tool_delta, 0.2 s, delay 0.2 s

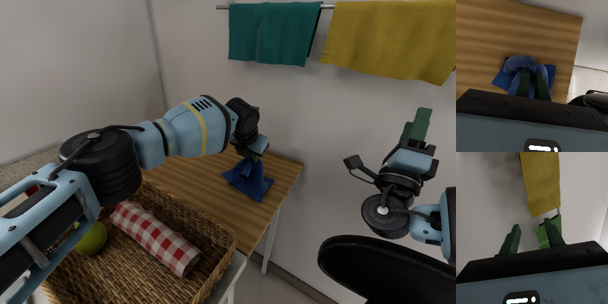R 385 186 375, 45 -61 65, -35 -79 -50, 47. L 83 398 540, 25 89 39, 80 3 -59, 11. Base. Head 10 35. Camera 1392, 0 57 82, 100 0 0

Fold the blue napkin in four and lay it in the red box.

R500500500 L492501529500502500496 E500499
